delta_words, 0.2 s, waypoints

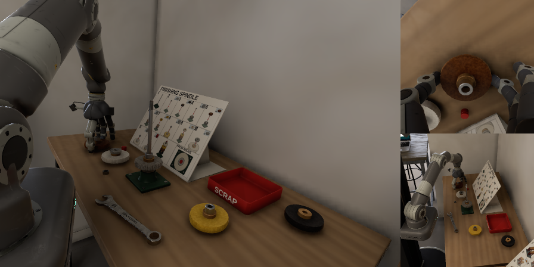R -389 349 908, 0 100 0, -2 0 100, 91, tips 0 -61 176, 30 95 176, 0 54 178, -30 94 176. Camera 374, 3 28 96, 99 -11 0

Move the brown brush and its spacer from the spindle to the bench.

R down 1 open 4t500497500i500500500m500502500r500500500
